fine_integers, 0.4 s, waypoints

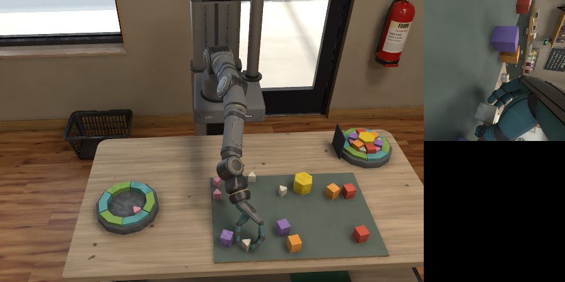R 778 47 29, 63 -32 -71, 45 89 0, 36, tips 13 15 105, 20 64 106, 5 64 106. Base. Camera 1418 -65 974, -75 2 -66, 4 100 -1
77823,4714,2918,5539,23030,-2265,3641,1251,1488,10456,2002,6395,10572,511,6382,10565,0,0,0

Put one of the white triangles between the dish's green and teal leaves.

77819,4710,2912,5540,23033,-2267,2026,1258,2346,10461,2005,5305,10578,509,5389,10572,3,11,0
